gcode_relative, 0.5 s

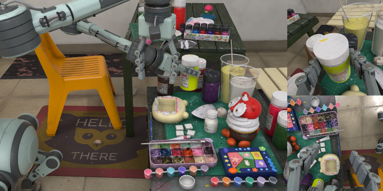R 698 -106 242, 0 0 -100, -94 33 0, 73. L 825 158 131, 74 46 -49, 53 -85 0, 60. Camera 658 -894 631, 0 87 -50, 100 -1 -1

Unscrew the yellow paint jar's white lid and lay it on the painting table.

T2 G91 G1 X-0.4 Y-0.4 Z11.3 A-0.1 B0.1 C-0.2 S51.0
